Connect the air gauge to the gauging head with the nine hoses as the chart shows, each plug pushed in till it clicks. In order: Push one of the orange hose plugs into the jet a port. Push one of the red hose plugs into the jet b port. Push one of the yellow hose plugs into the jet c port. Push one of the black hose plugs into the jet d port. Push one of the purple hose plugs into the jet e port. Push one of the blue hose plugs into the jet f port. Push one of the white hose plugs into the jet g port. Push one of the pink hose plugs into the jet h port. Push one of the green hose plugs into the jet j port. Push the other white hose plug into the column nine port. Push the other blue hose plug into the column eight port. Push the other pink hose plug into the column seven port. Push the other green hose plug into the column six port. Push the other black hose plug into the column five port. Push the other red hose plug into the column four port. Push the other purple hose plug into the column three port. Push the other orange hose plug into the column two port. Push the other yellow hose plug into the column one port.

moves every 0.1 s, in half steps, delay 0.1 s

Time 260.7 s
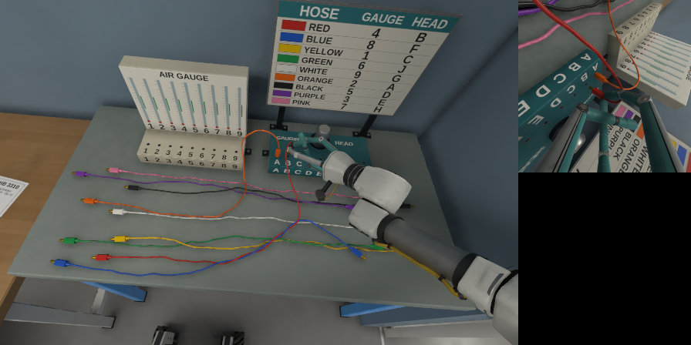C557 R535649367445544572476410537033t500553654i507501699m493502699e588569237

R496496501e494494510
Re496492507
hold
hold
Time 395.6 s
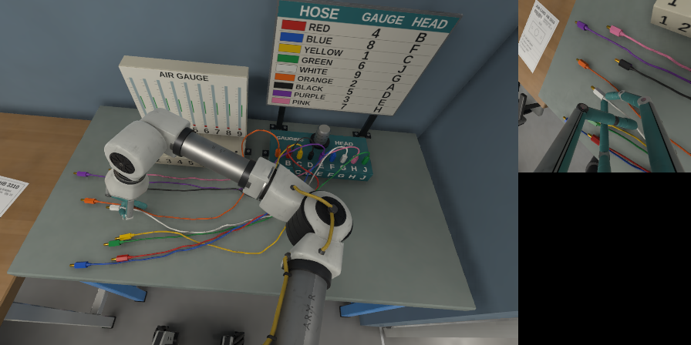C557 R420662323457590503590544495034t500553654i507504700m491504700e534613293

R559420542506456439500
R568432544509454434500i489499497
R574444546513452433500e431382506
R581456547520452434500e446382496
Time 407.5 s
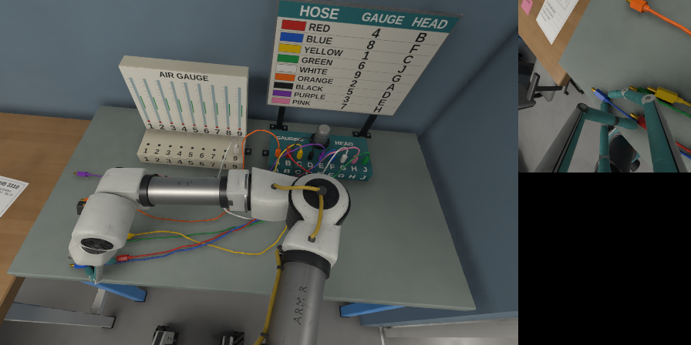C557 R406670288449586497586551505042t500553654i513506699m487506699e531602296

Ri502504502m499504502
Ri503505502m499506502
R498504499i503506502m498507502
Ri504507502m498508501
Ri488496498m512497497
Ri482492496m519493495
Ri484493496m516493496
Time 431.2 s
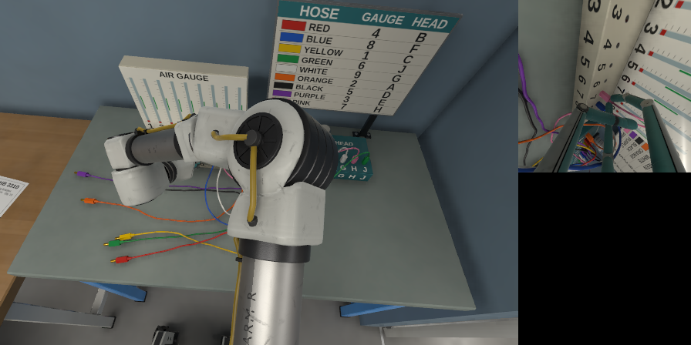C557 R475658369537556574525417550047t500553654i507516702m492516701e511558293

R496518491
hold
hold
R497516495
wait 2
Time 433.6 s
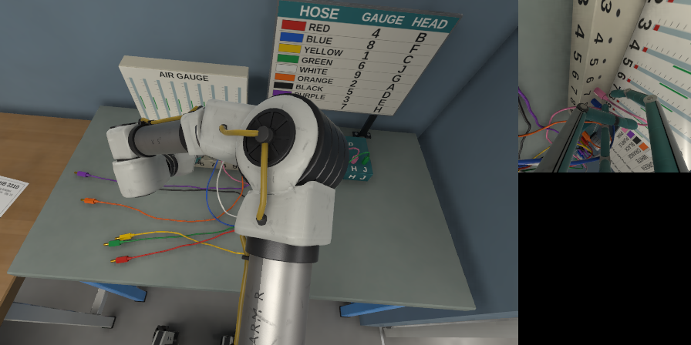C557 R475655370536557573525418552047t500553654i515510700m485510700e513556291

hold
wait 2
R497490495
R496480491
R490458482495504503500
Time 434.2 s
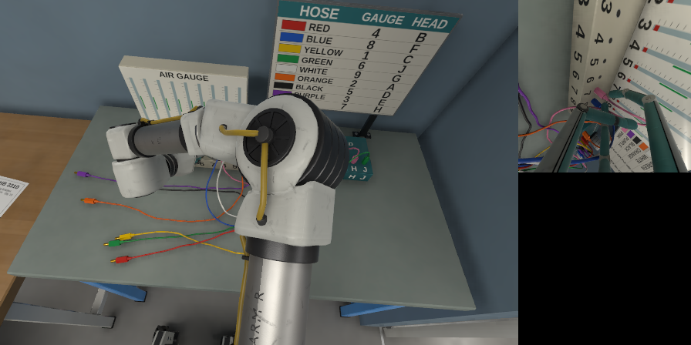C557 R475654370536557573525418552044t500553654i514508700m486508699e513556291

R483438471487510507500
R474416459476518514500
R465406447466524520500
R456406436456532531500
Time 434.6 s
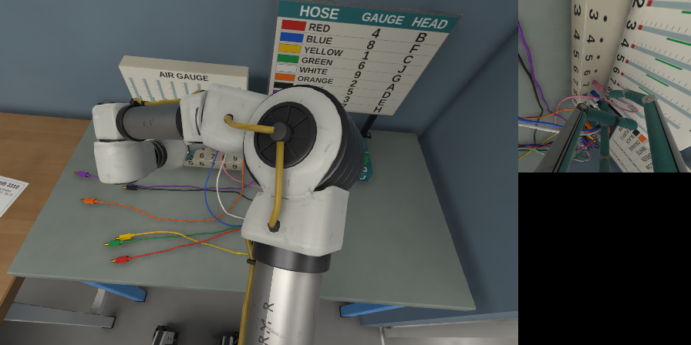C557 R473644364538566565533425557044t500553654i514508700m486508699e515551288

R450418427449538538500
R445440420447542545500
R443462413446544549500
R442490411449544553500e538542514
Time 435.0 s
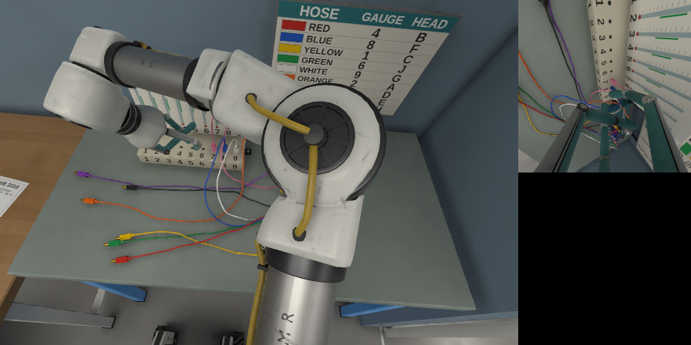C557 R464632350531589534562454564044t500553654i514508700m486508699e519548286

R444514410451544556500e553554515
R450536415456544557500
R453552421461544560500
R456566426467544561500
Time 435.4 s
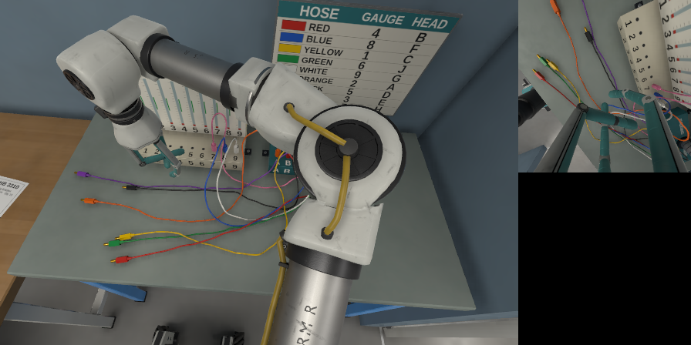C557 R452636333503600503586496551044t500553654i514508700m486508699e527556288

R459574431471542562500
R460580435477538559500
R461582439482534554500
R463576447487526542500e571588477
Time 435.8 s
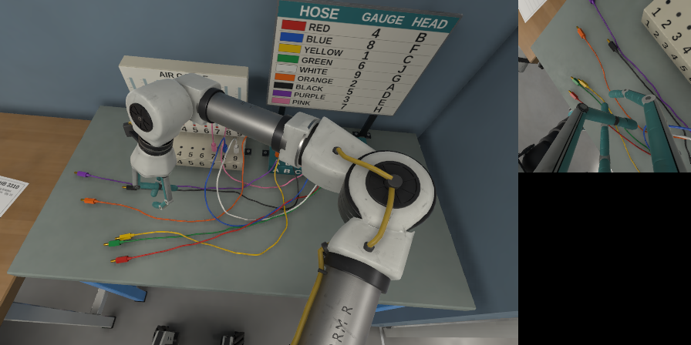C557 R443649320466594491590535527044t500553654i514508700m486508699e544573287

R467564456490518529500
R475544471495510515500
R481528482
R490514490
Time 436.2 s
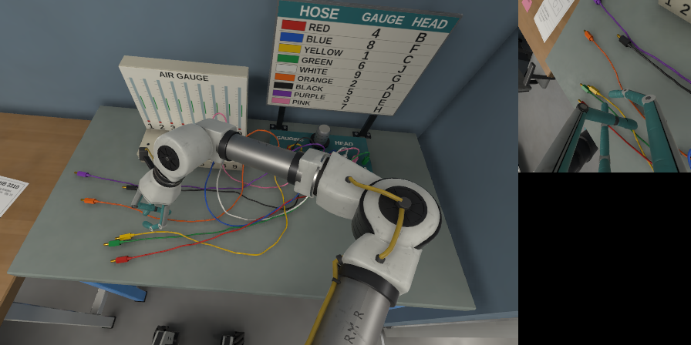C557 R437659313450586491585551516044t500553654i514508700m486508699e553585285

hold
hold
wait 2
R492502494
R485508489500498500500
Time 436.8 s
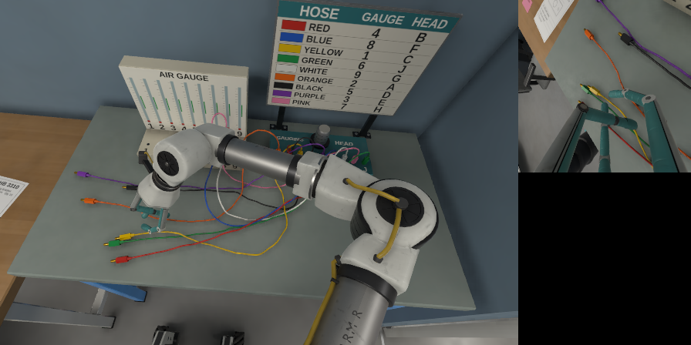C557 R436660313450586491585551515044t500553654i514508700m486508699e553586285

R473516482500496500500
R466522477500494500500
R461526474
R464528476500496500500
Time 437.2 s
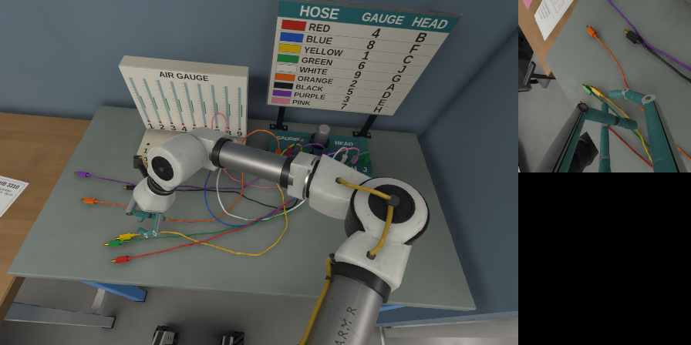C557 R432663310450586489584551517044t500553654i514508700m486508699e551588286

R474528484500496500500
R484526491
R491518504
R492508510
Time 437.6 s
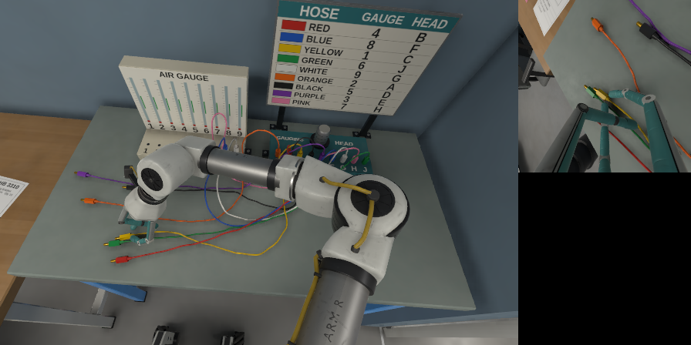C557 R428668307450586488584551519044t500553654i514508700m486508699e547590289

R493502514
R494500512
R497502503
R499504496
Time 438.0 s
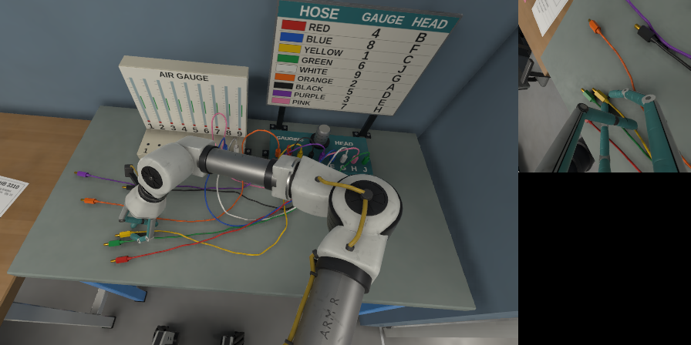C557 R427669310450586488584551519044t500553654i514508700m486508699e546591290

R500506492
hold
R499504494i499501499
Ri498503499m499500501
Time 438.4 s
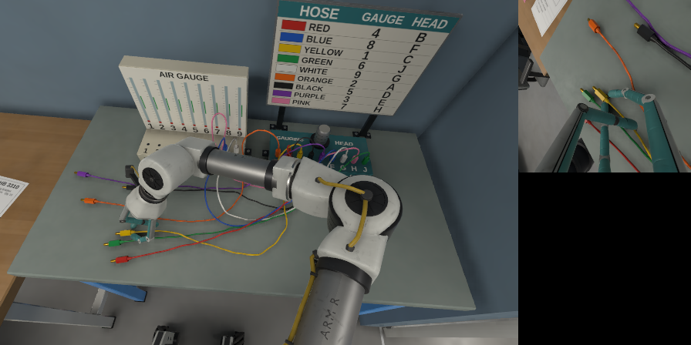C557 R427670309450586488584551519043t500553654i514506700m487507699e546592290

Ri498504500m499501502
Ri499505501m498502503
Ri500505502m497504503
Ri502505503m495505503
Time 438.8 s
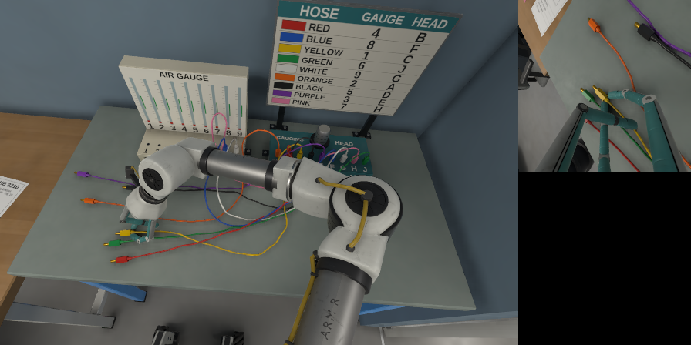C557 R427670309450586488584551519041t500553654i512508699m488506700e546592290

Ri504505503m494507502
Ri488491496m513493495
Ri481486493m520489492
Ri484489494m518490493
Ri485495495m514498495
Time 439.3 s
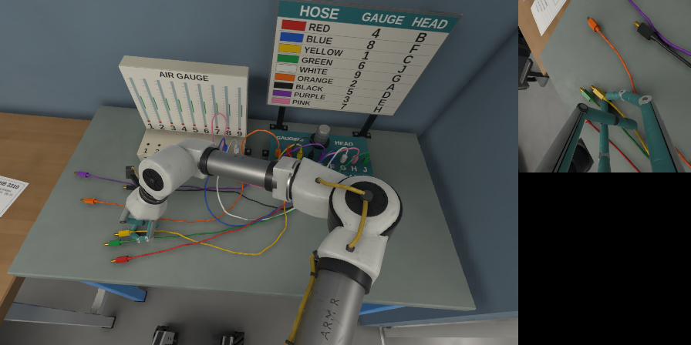C557 R427671309450586488584551519033t500553654i507502698m492501698e546592290

Ri486500496m514502496
hold
Ri486498495
hold
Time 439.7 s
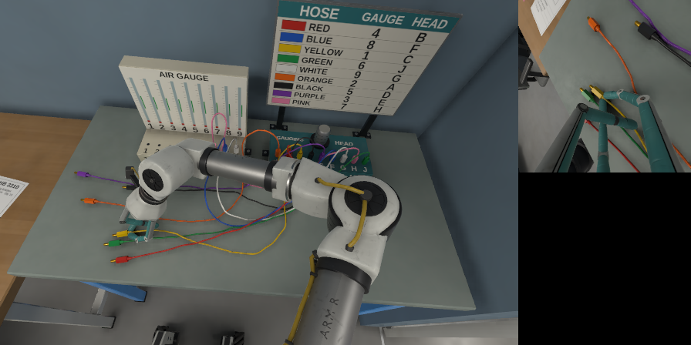C557 R427671309450586488584551519032t500553654i507501699m492500698e546592290

hold
hold
R498494500
R497488503
R494482512502504500500
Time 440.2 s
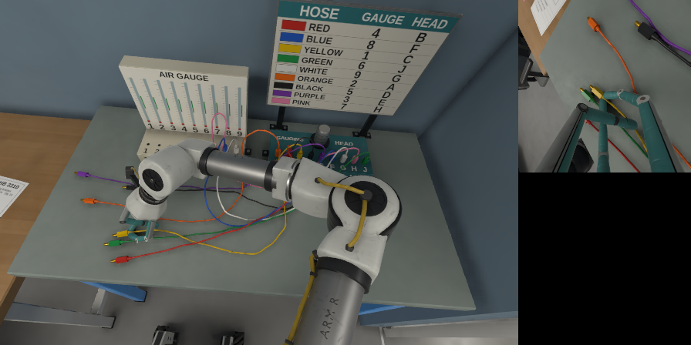C557 R427671309450586488584551519032t500553654i507500699m492500698e546592290

R490482521502508500500
R489486533500516500500e491484504
R487492540500520500500e489486505
R488500538500518500500
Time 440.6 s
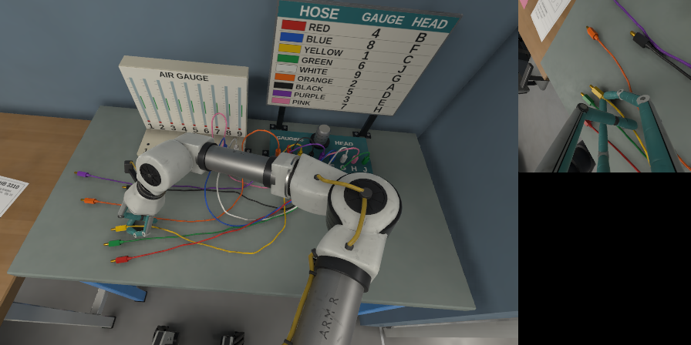C557 R426668313450586491585551516032t500553654i507501699m492500698e545590290

R490508529502514500500
R494510518
R496508509
R497504503
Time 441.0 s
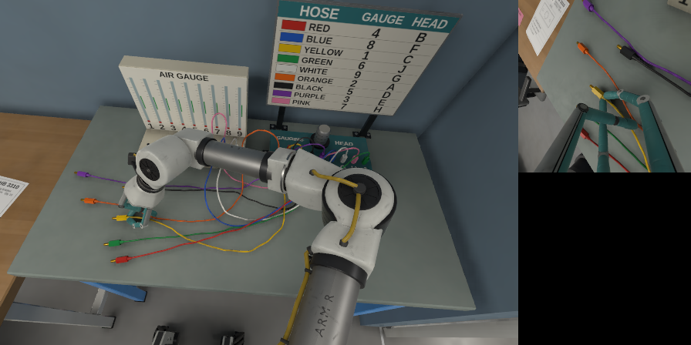C557 R424669319449586495586551508032t500553654i507501699m492500698e543589291

hold
hold
hold
Ri509505500m491505500
Ri513508499m487508499
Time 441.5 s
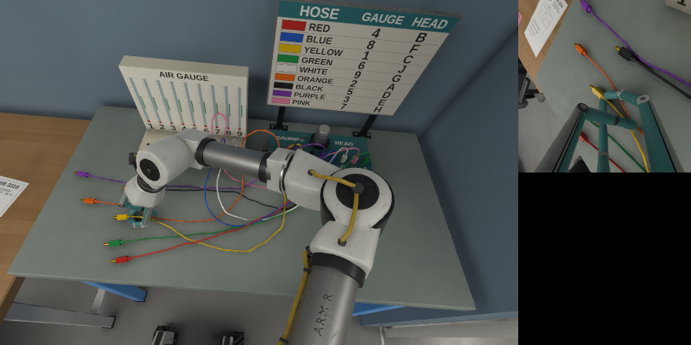C557 R424670319449586496586551508032t500553654i507501699m492500698e542589291

Ri513507498m488507498
Ri506504500m494504500
Ri498500502m503500502
Ri495499502m506499502
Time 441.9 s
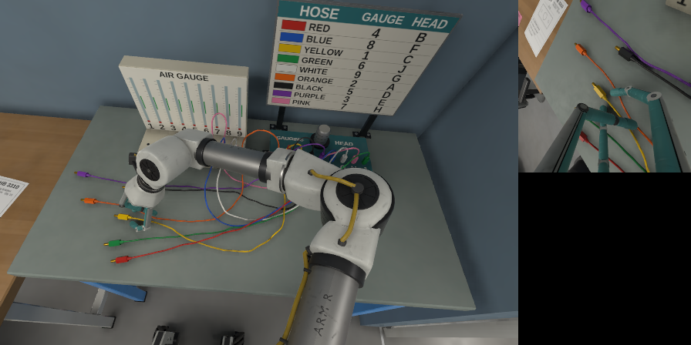C557 R424670319449586496586551508051t500553654i520508697m480508697e542589291

Ri495499501
hold
Ri498500500
hold
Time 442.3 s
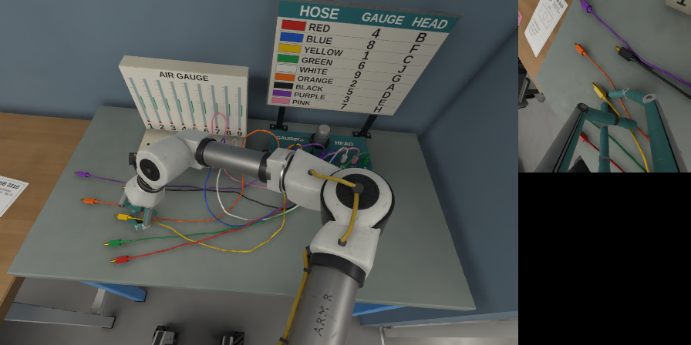C557 R424670319449586496586551508044t500553654i514507699m486507699e542589291

hold
R497492497500500498500
R499484496
R502466489499498496500
R506450482500496492500
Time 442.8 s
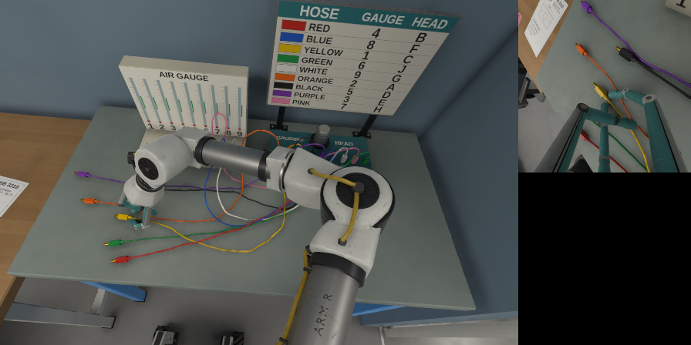C557 R424668319450586496586550508043t500553654i513507699m486507699e542589291

R510444471501492487500
R511450458503490485500
R512466452503490485500
R512484452501492485500
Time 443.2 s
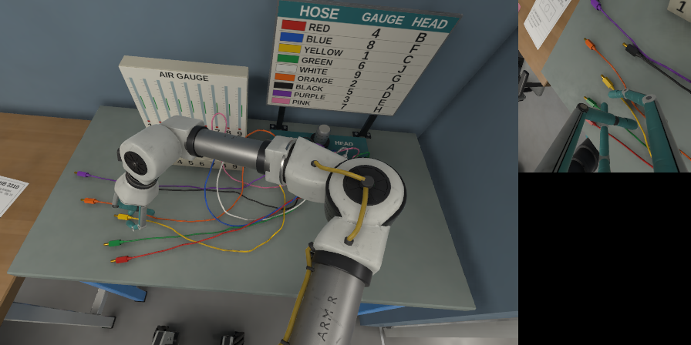C557 R427660314456590494589544512043t500553654i513507699m486507699e542582290

R508500463500494490500
R502508475501496494500
hold
R498504492
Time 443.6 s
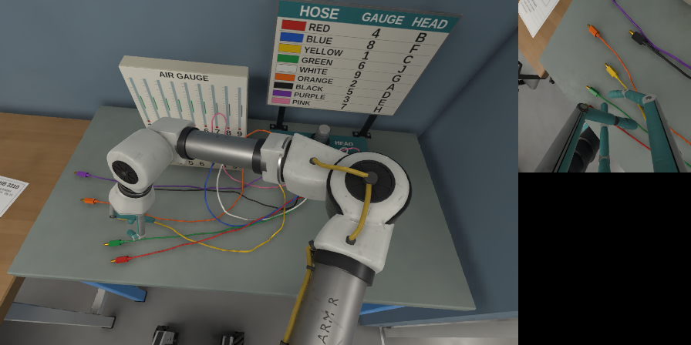C557 R429660308461592494591539515043t500553654i513507699m486507699e541578290

hold
hold
hold
R493502496
R488508491
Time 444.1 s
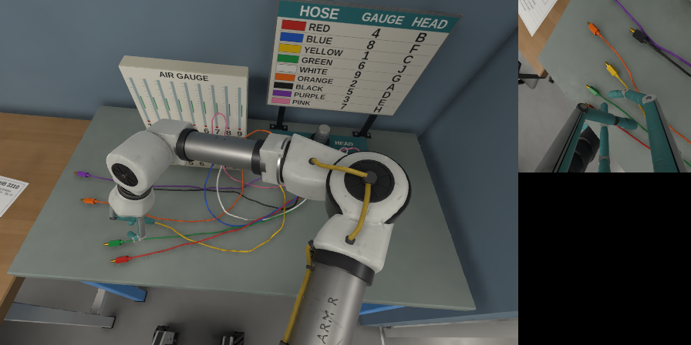C557 R429660308462592493591539515043t500553654i513507699m486507699e541578290

R479518482
R472526476e476504512
R467530475500500498500
R468530477
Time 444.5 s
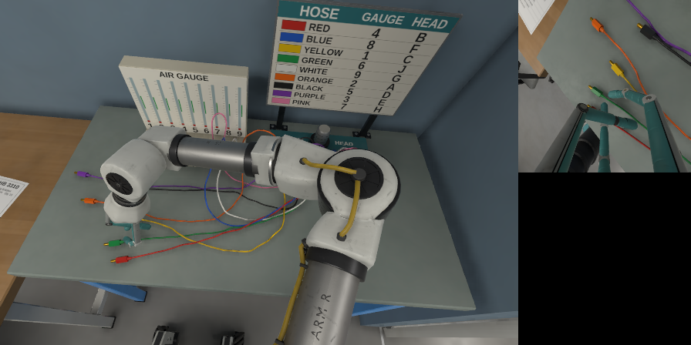C557 R425664305462592493591539515043t500553654i513507699m486507699e538578291

R478530483
R487526489
R494520493
R497514497
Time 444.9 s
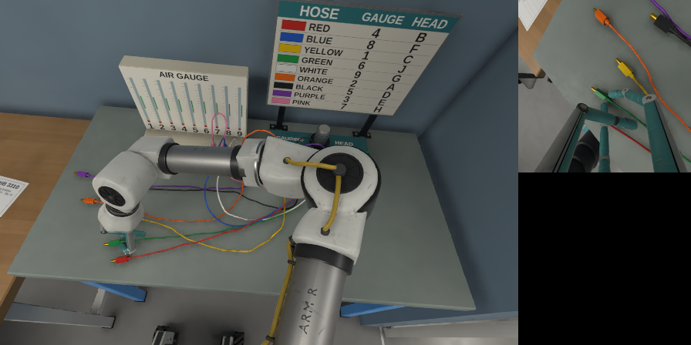C557 R422669302463592493591538515043t500553654i513507699m486507699e534579294

hold
Ri500501501m501501501
hold
Ri501502502m502502502
Ri501503502m502503502
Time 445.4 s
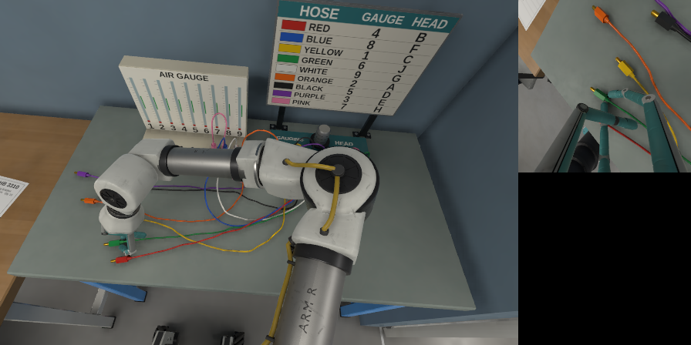C557 R422670302462592493591538515043t500553654i513507699m487507699e534580294

Ri501504503m501504502
Ri501505502m500505501
Ri488495497m514496496
Ri480491494m520492493
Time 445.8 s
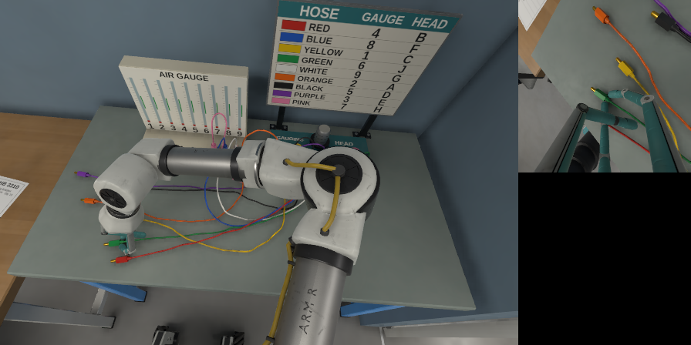C557 R422670302462592493591538515042t500553654i513507700m488507700e534580294

Ri484492495m514492495
Ri487499497m512497496
Ri488502497m513499496
Ri489502497
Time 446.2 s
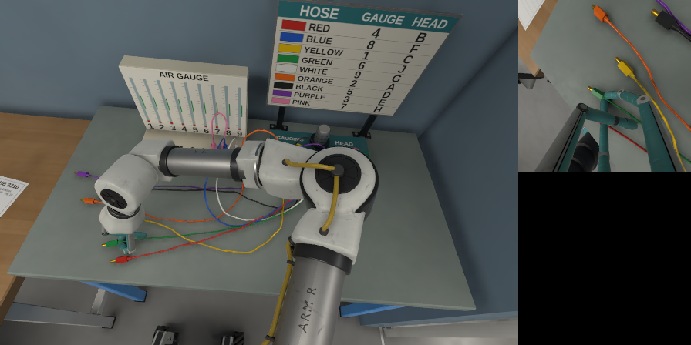C557 R422671302462592493591538515033t500553654i508502699m493503699e534580294

R498500499
Ri489502497
Rm513497496
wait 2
R500492500
R501480504501500498500
